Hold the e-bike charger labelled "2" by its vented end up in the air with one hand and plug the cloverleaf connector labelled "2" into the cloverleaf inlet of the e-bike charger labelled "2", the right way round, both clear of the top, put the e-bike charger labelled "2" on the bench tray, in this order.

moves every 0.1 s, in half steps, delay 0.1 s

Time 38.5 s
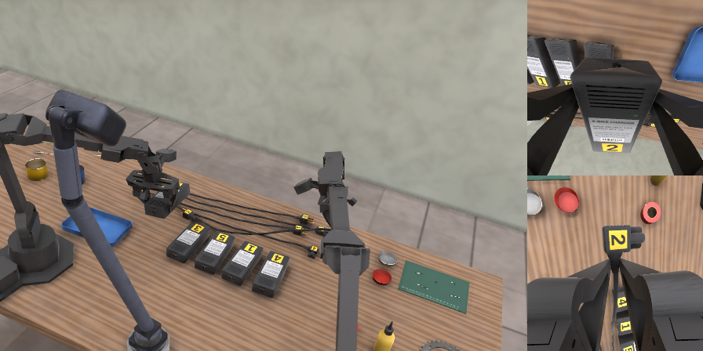C534 R571718516509598482458488410009 L451724529526596505411522539065

R463322503561514536500 L554320439464500438500
R461318489559516546500 L553318437462502434500
R459314480558518553500 L553316437459502431500
R455306478557520561500 L551312436458502429500
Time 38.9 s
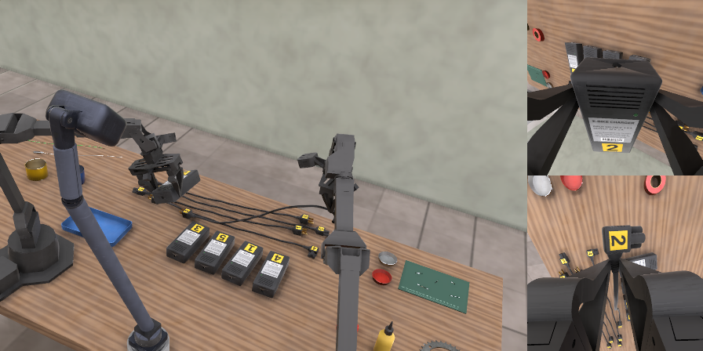C534 R566699520490599510451504413009 L460704519550586487420552531065

R453306483558520567500 L549312437455504429500
R444306486556518570500 L554322435453506434500
R432306485552518572500 L559332434451508439500
R413308479543514572500 L559332434452508441500
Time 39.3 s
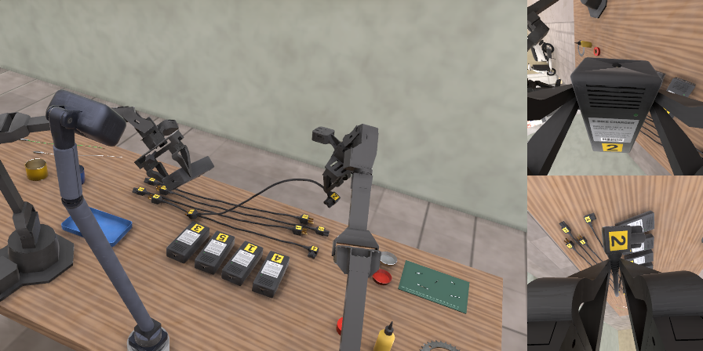C534 R559679521460585533439502420009 L469683510572561467440579515065

R396310467536510571500 L560336436454510445500
R384326460527504567500 L555336436456510448500
R377346457523498563500 L549334437460512451500
R375360451523498563500 L544338440462512456500
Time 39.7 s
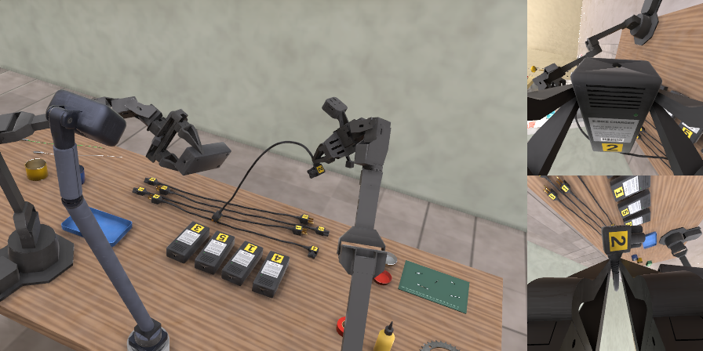C534 R544658521435561546435488425009 L478661500582532452462592496065

R382378452523500563500 L538348443467510461500
R398388453525504559500 L533362450472510467500
R414394449523504555500 L527378455478508473500
R431406452520504548500 L519398461
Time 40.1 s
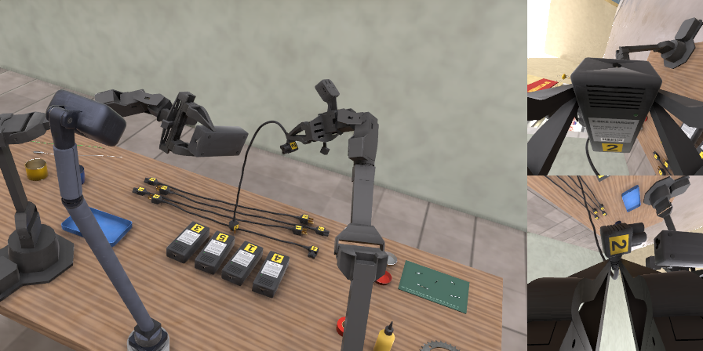C534 R527647519420535549442472424009 L485642492582509444477596481065

R448418455517502538500 L511416468
R466430459515502526500 L503436479499502489500
hold
hold
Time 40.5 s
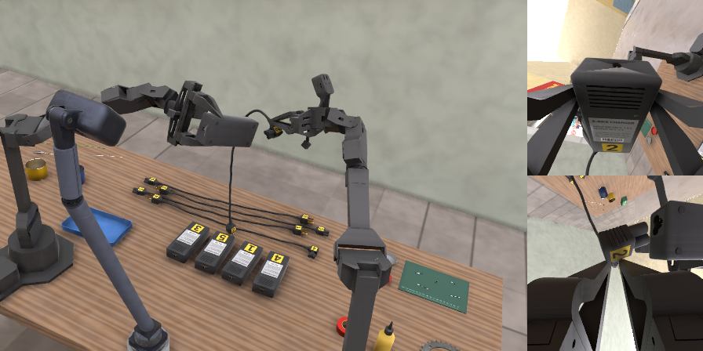C534 R519642517416518551446464424009 L488634488582503443480595477065

hold
L488472495
hold
hold
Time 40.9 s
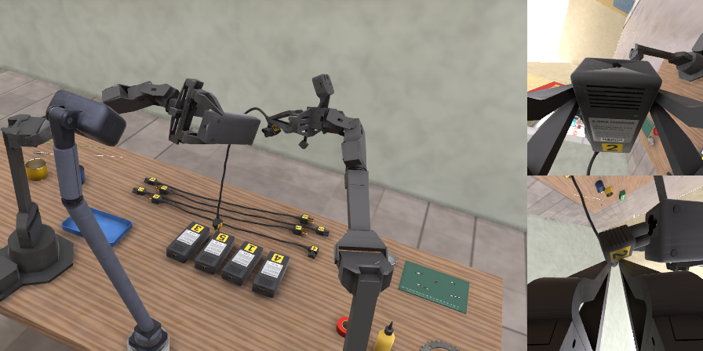C534 R519640517416516551446464424009 L489633488582503443481596478065

hold
hold
hold
hold
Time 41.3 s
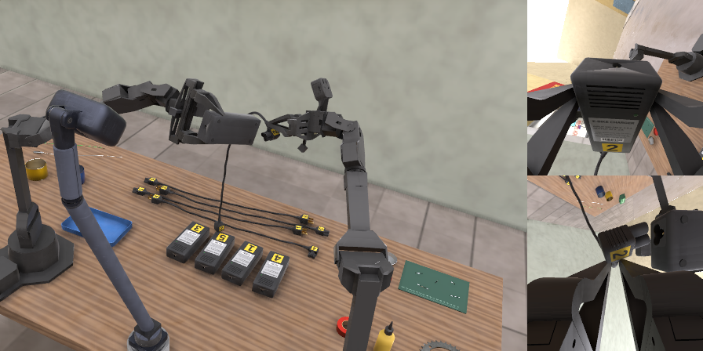C534 R519640517416516552446464424009 L489633488582503443481596478065

hold
hold
L487474496
hold
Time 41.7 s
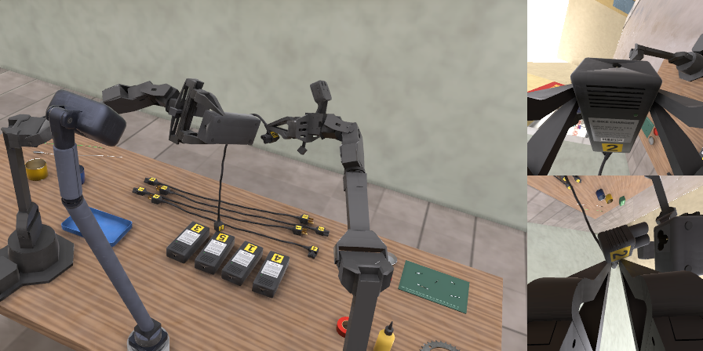C534 R519641517416516551446464424009 L489633488582503443481596478065

R497458468 L481472498496500488500
R500460469512504501500 L473470505491498482500
R500462469512506501500 L467474510485496474500
R502462468512508501500 L461470515478494466500
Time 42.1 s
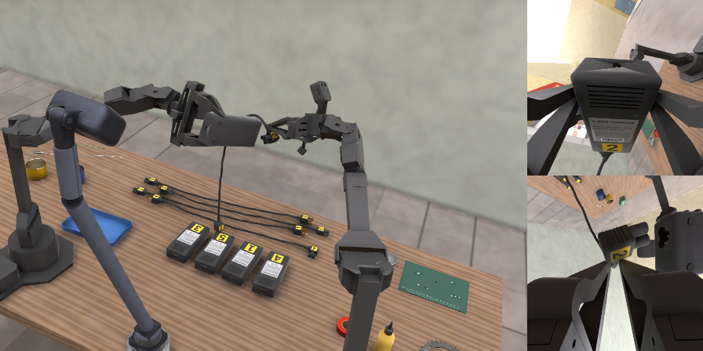C534 R519641517417516553445464425009 L490636488582500442483595475065

R502462468512508501500 L452462515474494457500
R503464470510510502500 L451464514468496454500
R503464470510512502500 L460480514463496454500
R503466470508514503500 L470494515457498455500
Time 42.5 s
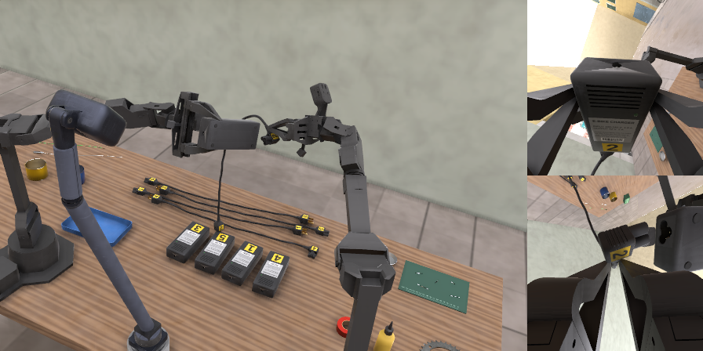C534 R520642517419516557442464427009 L488638490581477445501593463065

R503466470508514503500 L472502516456498453500
R503466470509514504500 L470500515455498451500
R503466470509512504500 L473502518455498451500
R505466470509512504500 L481510516456496453500
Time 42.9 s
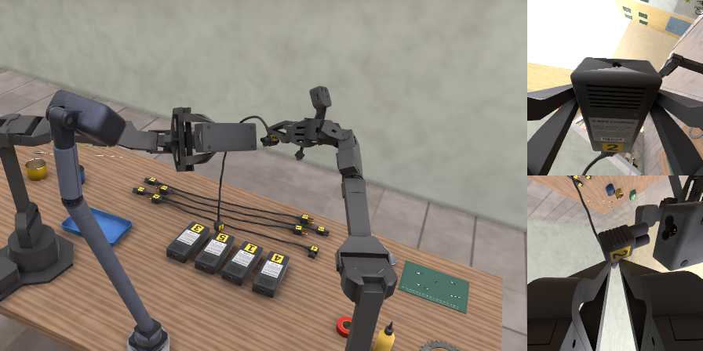C534 R520644517423516562437463432009 L486641492573449454522580445065

R505466470508512503500 L483512515460496455500
R505466470508512503500 L484512513463496458500
R503464470510510502500 L483504511469498462500
R503464470510508502500 L482492509475498463500
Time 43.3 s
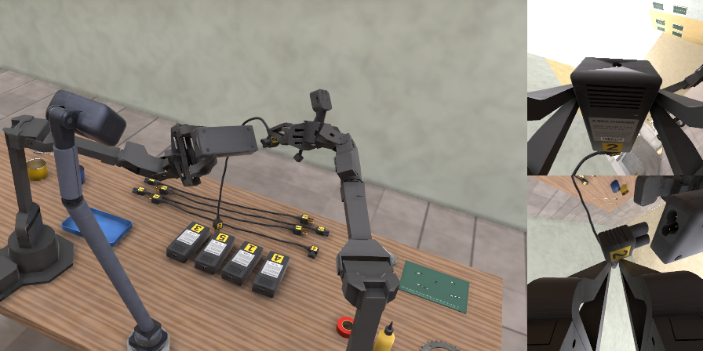C534 R521645517427516567433462436009 L485645494560427468538562431065

L483484506481498471500
R501460470
hold
hold
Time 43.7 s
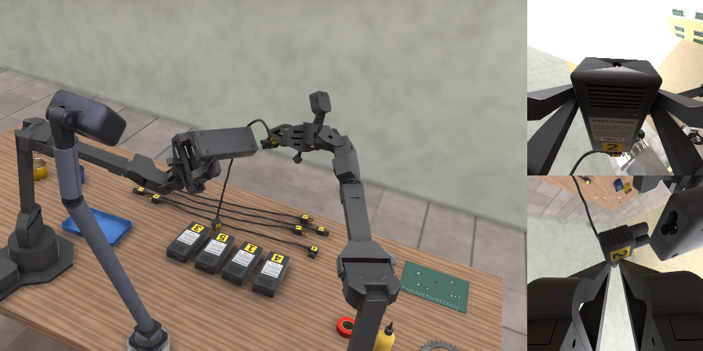C534 R521645517429516568432463437009 L485646495554420474543553427065

hold
hold
hold
hold
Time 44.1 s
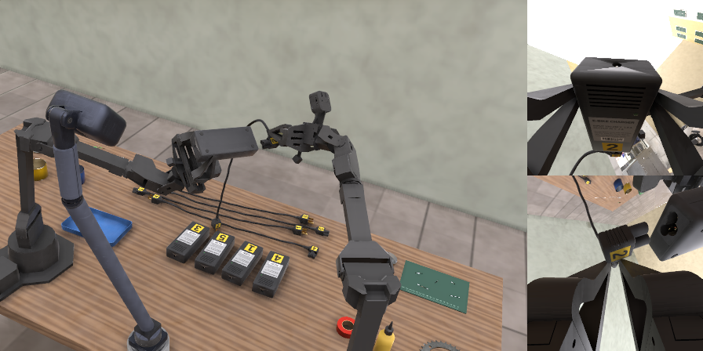C534 R521645517429516568432463437009 L485646495554420474543553427065

hold
hold
hold
hold
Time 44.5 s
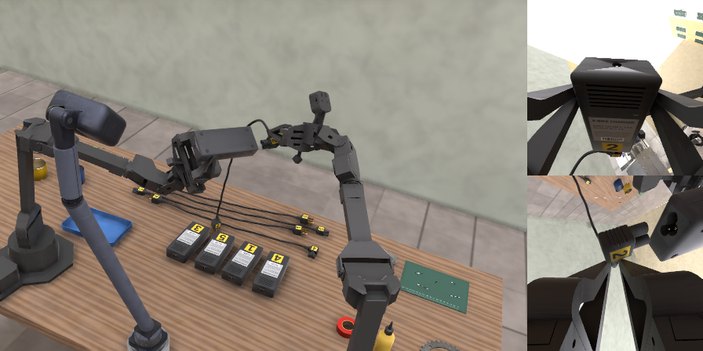C534 R521645517429516568432463437009 L485646495554420474543553427065

hold
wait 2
R493456463510502506500
R483454457510504511500
R478454453511506512500
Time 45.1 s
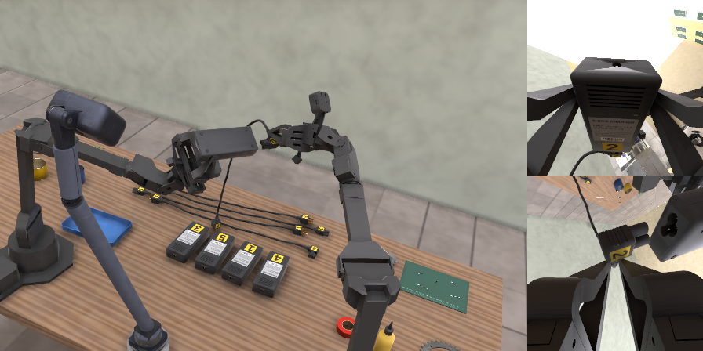C534 R520645517429516569431462438009 L485646495554420474543553427065

R478456453
R482458455
R486458460
hold
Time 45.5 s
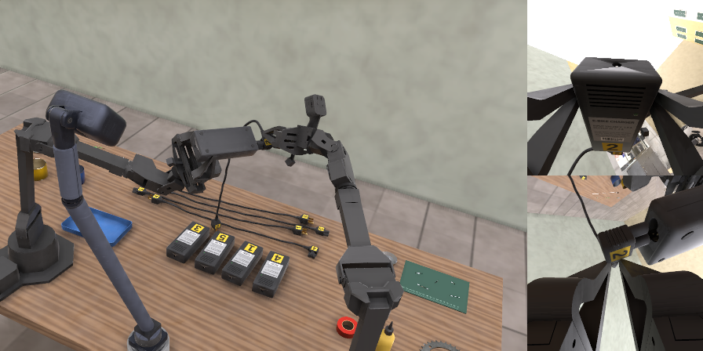C534 R517645514430513570432460439009 L485646495554420474543553427065

hold
hold
hold
R500460469
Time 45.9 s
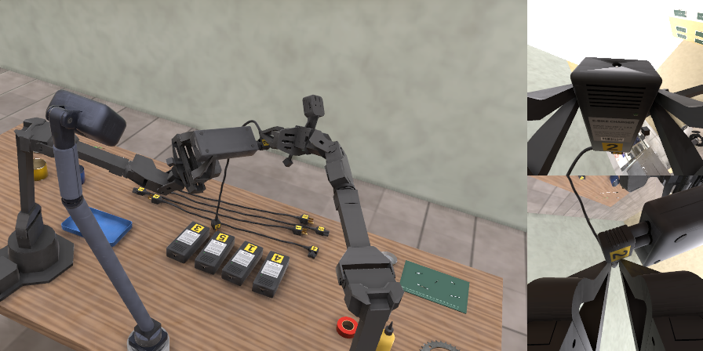C534 R516645514430513570432460439009 L485646495554420474543553427065

R499458467
R498458465
R495458464
R495458464
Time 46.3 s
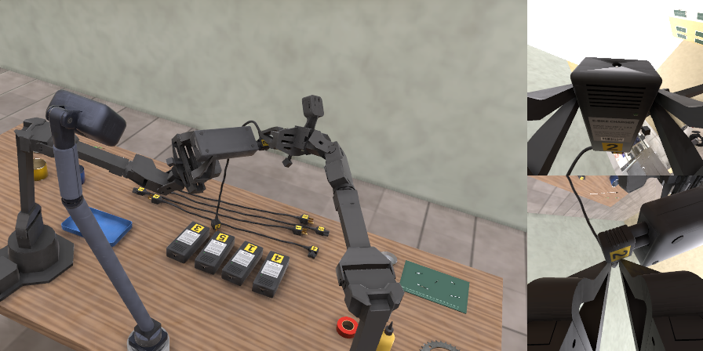C534 R516645513430513570432460439009 L485646495554420474543553427065

R494458465
hold
hold
hold
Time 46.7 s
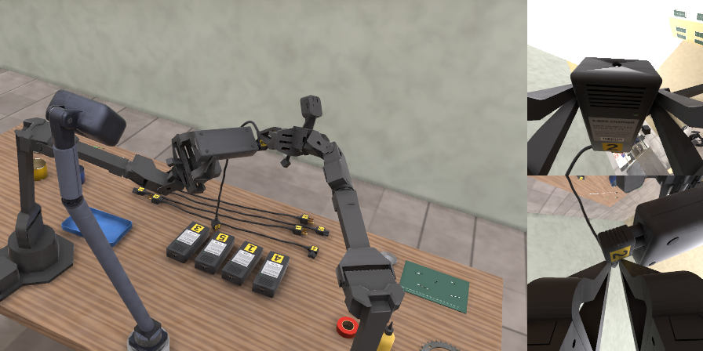C534 R515645513430513570432460439009 L485646494554420474543553427065

hold
hold
hold
hold
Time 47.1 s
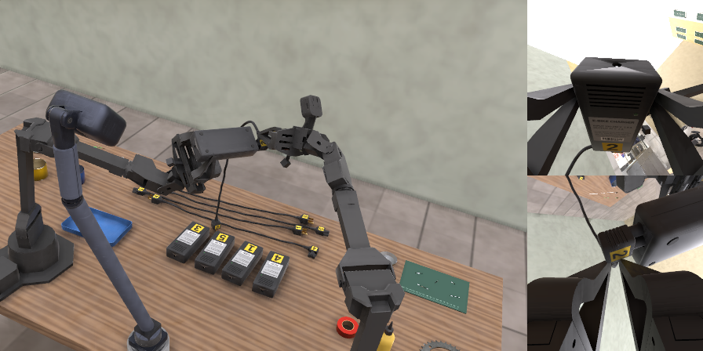C534 R515645513430513570432460439009 L485646494554420474543553427065

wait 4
R490460467507498505500 L495480512499496494500
R480460461 L501486520498494496500
R475458454505496506500 L508492525499494498500
R472454449506494508500 L511496530498492501500
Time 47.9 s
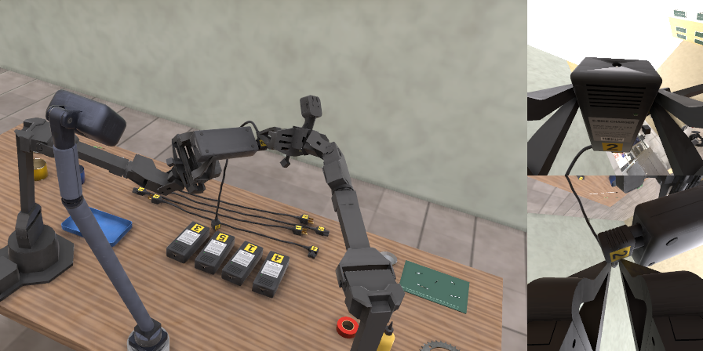C534 R515645513431513571431460440009 L485646494554420474543553427065

R467450443506492508500 L514498533498490501500
R461446437507488510500 L516500537497490504500
R461444437 L516500537
hold
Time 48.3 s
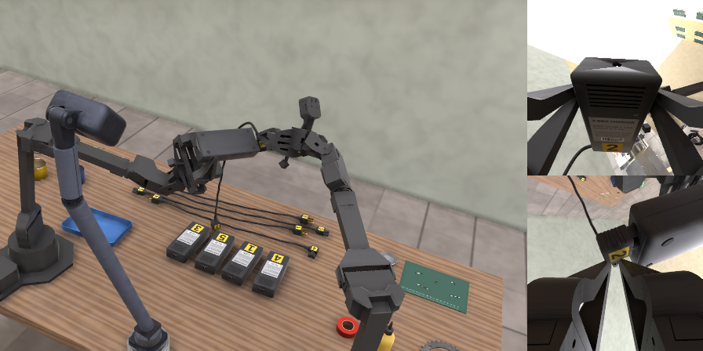C534 R514646513431514571430459441009 L486647495555421474543554427065

hold
R482450455510492506500 L496482522497494495500
R498458470511494504510 L481468507497498490500
R501458475510496502509 L478466505498498487500
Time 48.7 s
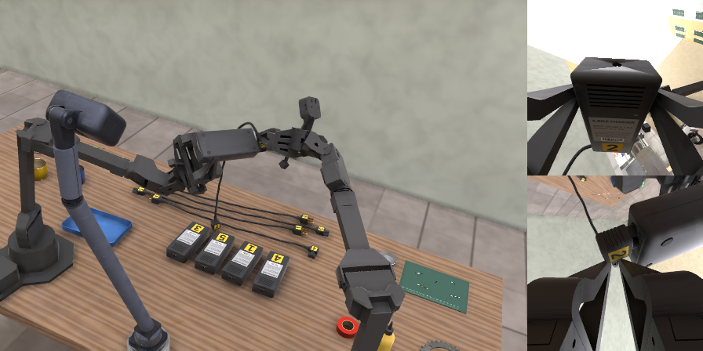C534 R514646513431514571430459441009 L486647495555421474543554427065

hold
R505462479 L477466503
R505462479
R510456475510502502500
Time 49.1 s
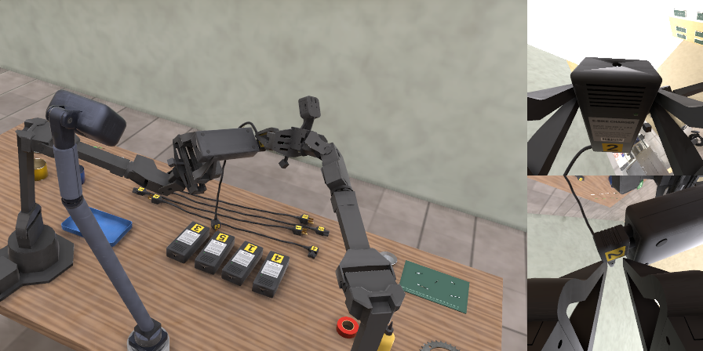C534 R514645512430513570431460439018 L485646495554420474543553427065

R514450470
R520456477509494500500
R526462485510484497482
R528468488514472493500
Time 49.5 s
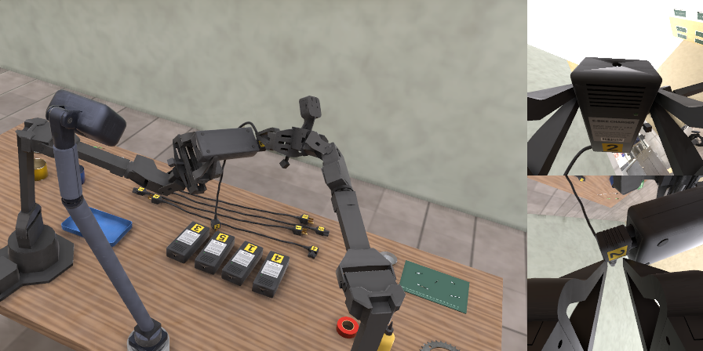C534 R515644512430513570432460439017 L485646495554420474543553427065

R527484500515464490500
R524498503514458488500
R521502501514458488500
R515504495512460489500
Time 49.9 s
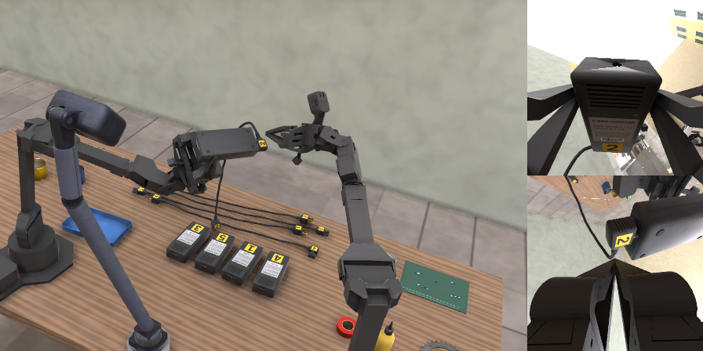C534 R519644511418514556442469424000 L485646495554420474543553427065

R511508490513462491500
R504508487512466492500
R500508487511470495500
R498504487509478495500
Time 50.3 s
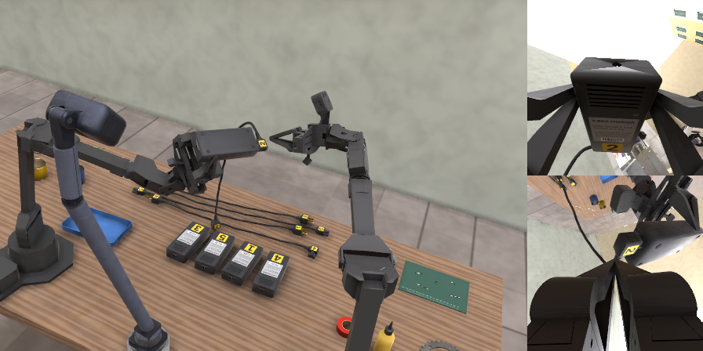C534 R520647510410517540457476413000 L485646495554420474543553427065

R498500487507482496500
hold
hold
hold
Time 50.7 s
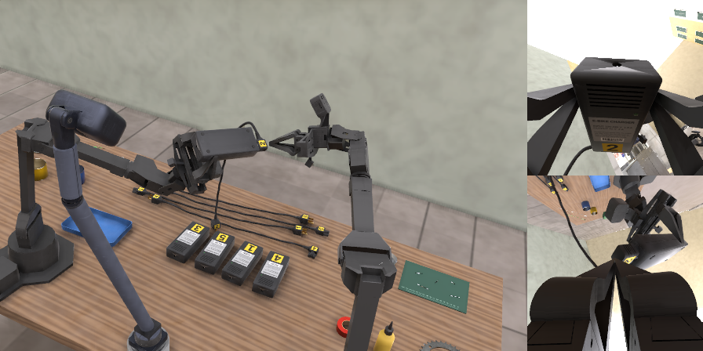C534 R520649509407519532464478409000 L485646495554420474543553427065

R500486496
R498486496
R492490497505496502500
R486490498
R483480488507496501500
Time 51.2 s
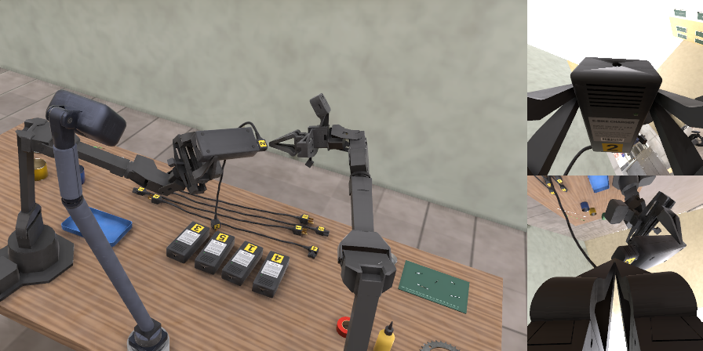C534 R520649510407519531465479409000 L485646495554420474543553427065

R481468476509496500500 L482470505500498491500
R475464468509496500500 L493480513499496494500
R467464461510492502500 L505490522499494498500
R457458450510488502500 L514500533498492501500
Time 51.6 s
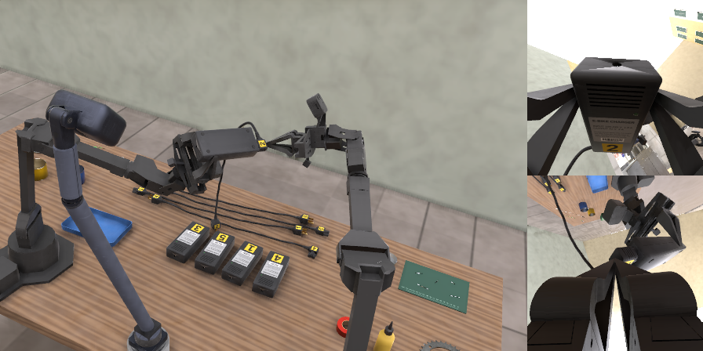C534 R518650510407519531466479408000 L485646495554420474543553427065

R450452436511484504500 L523508540498488505500
R440444425512480505500 L530516550497486508500
R432438413512476505500 L536524558495484512500
R430434410514474506500 L535524561
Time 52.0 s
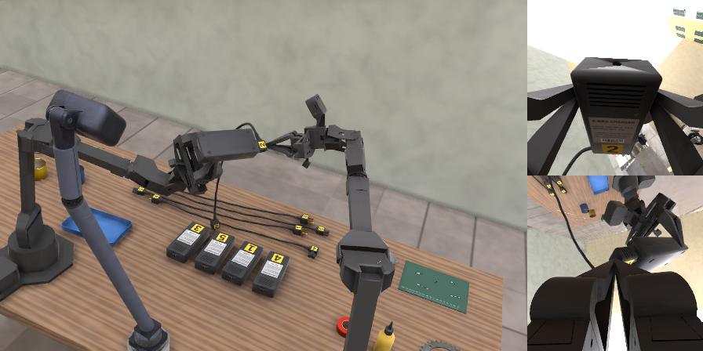C534 R518650510407520531465479409000 L486647495555421474543554428065

hold
hold
R431430412
L533522562
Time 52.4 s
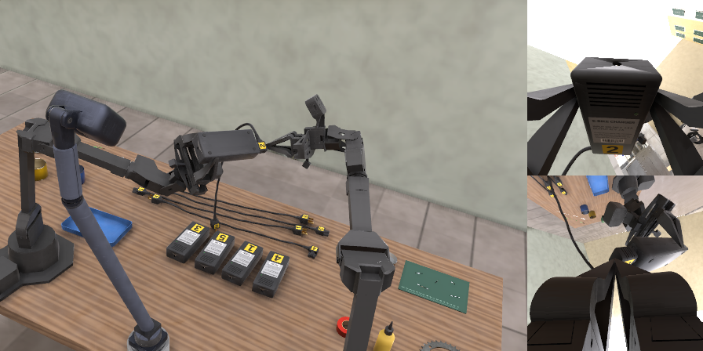C534 R518651510407521530465479409000 L486647495555421474543554427065

R429428408 L534524563494482510500
R425426405515474508500 L538526566
R424426402515472508500 L540528570495482512500
R423424400 L541532571493480513500
R420424399
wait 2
R420422399 L541532571
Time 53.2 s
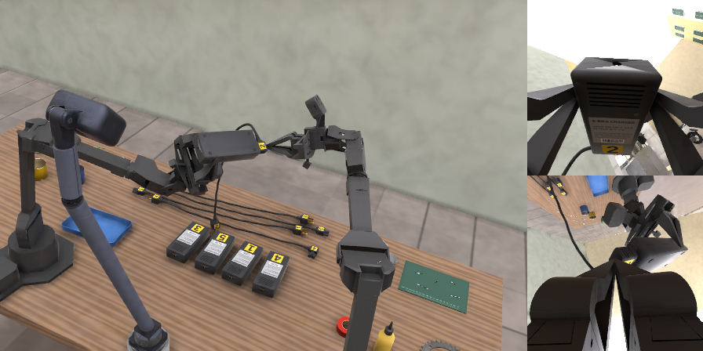C534 R518651509407521530466479408000 L486648495555421473542554427065

hold
R420422399516470510500 L541532573493480513500
R419422397
hold
R419420397
L541532573
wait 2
R438432422513478509500 L523514554494484505500
R460442446512486510500 L505496536496490500500
R482454464511496512500 L488478520496494493500
R504462480508504516500 L475466508496498488500
R511468486507508523500 L473464505
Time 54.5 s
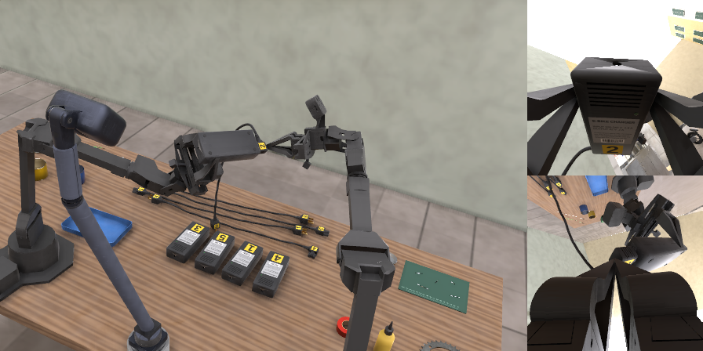C534 R518651510406518530466478409000 L486647495555421474543553427065

R512470485505512527500
R506470481 L473466500499500489500
R499470476
hold
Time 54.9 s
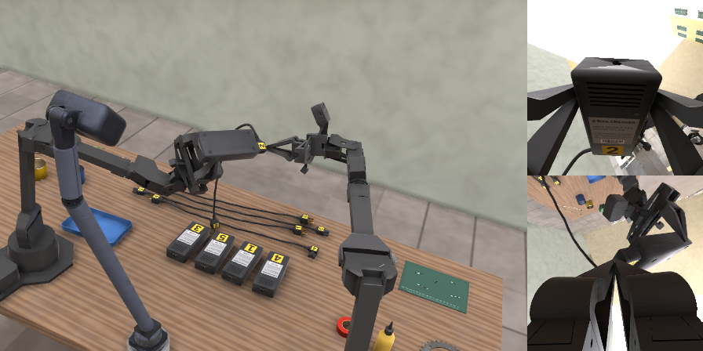C534 R519653511407509535464472411000 L486647495555420475543553427065

hold
hold
hold
hold
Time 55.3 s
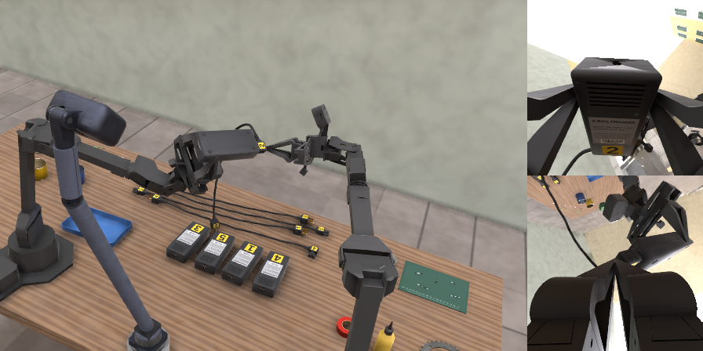C534 R519653511407509535464472411000 L486647495555420475543553427065

hold
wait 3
R493472486504498503500
R490478494499496503500
R489470488502498504500
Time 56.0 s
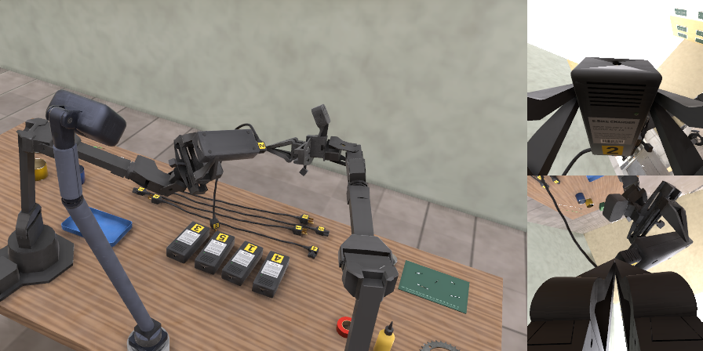C534 R519652511407509535464471411000 L486647495555420475543553427065

R487466479505498502500 L478468500
R481468471507496501500 L490478512499496494500
R470466463507492501500 L505490522499494498500
R457458450510486502500 L517502534497490504500
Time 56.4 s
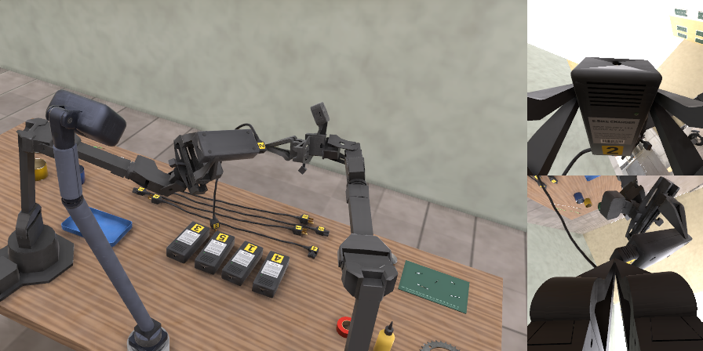C534 R518652511407509534465470411000 L486647495555420475543553427065

R448450437511482504500 L527514545496486506500
R437442424513478504500 L534524554496484511500
R430436414513474504500 L540532562496482513500
R428434411514472506500 L542536566
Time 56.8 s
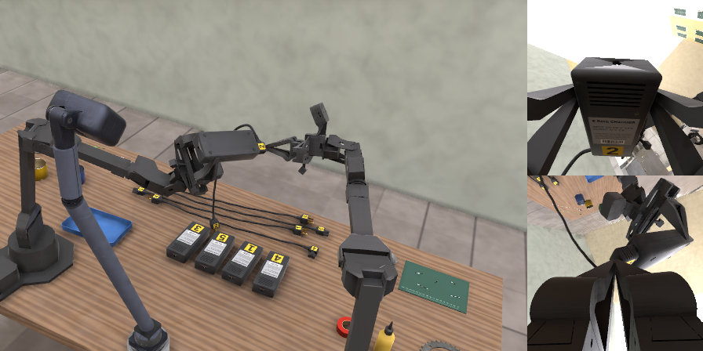C534 R518652511407510534464471411000 L487648495555421475543553427065

R428432411 L543536568496480513500
hold
L542534571
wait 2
R446440433513482507500 L524516553495486507500
R468452454510488506500 L507500537496490500500
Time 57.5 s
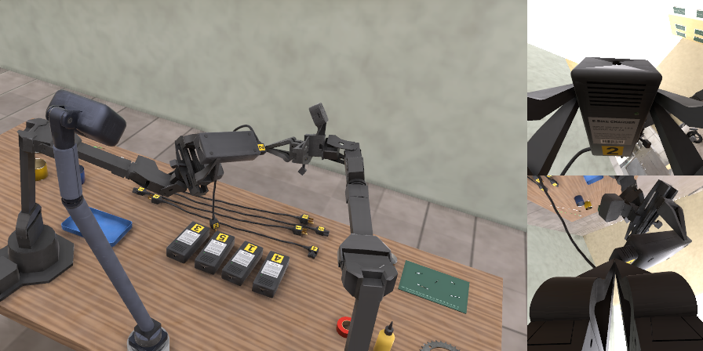C534 R518653510406510533465471411000 L487648495556421474543554427065

R505468475506494504500 L491482522497494495500
R545484491505498502500 L476466510498498492500
R578484476509500500500 L465458515507504496500
R604484461511504499500 L452446524518506504500
R623496451 L426410535530512507500
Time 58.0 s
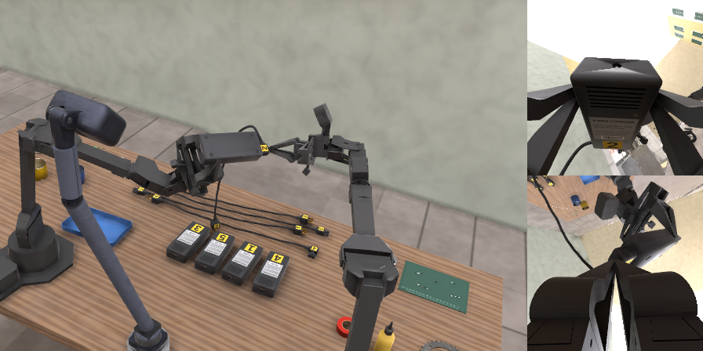C534 R524653509405510531468472410000 L488650496559425471536557426065

R623496438508506498540 L394370542541520506500
R603490425511502499540 L377358549548526511500
R593494426511500499540 L370362548555528512500
R585494433509500500540 L362366541560528517500
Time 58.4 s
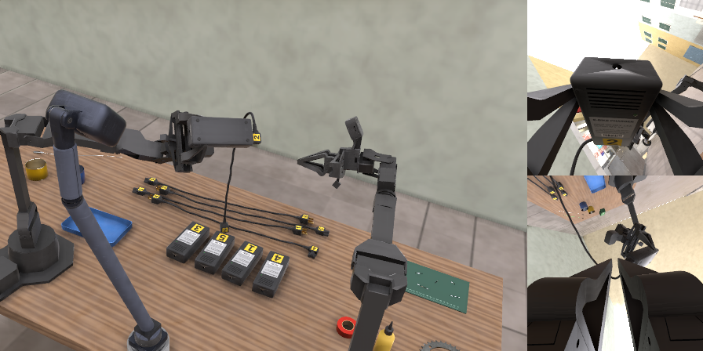C534 R543658503406510534465472411016 L477638504561441448516574435065

R574492438509500500540 L358376529562526520500
R561490447509500500540 L359394518562526525500
R545486452508500498532 L360410508559526528500
R528482461 L356420494557526529500
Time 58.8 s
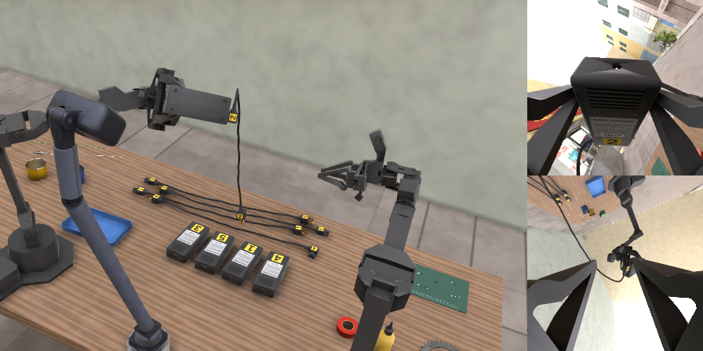C534 R555661497406510534465472411052 L461627510559470425489589457065

L348426478558526527500
L348444465560526521500
L350466455564528515500
L355494443569528503500
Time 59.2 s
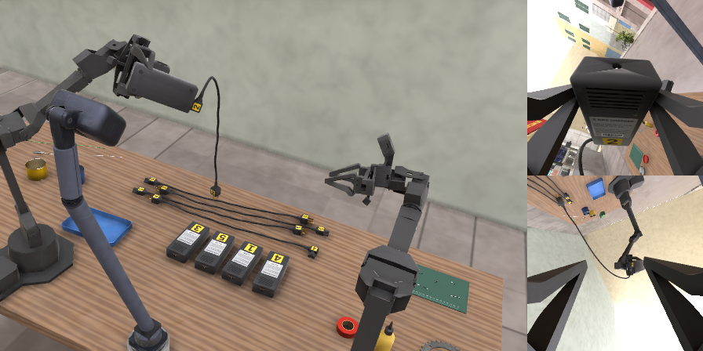C534 R557662496406510534465471411066 L440619506549504413469594487065

L359516430572530491500
L374540427571532482500
L382556425568534475500
L388560424566534471500
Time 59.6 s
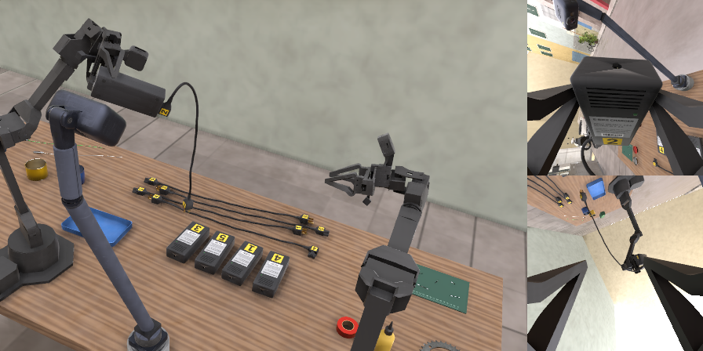C534 R557662496406510534465471411066 L423625499535534413471592525065

L395564430563534473500
L406560438556530474500
L416552444551528477500
L427542454541524479500
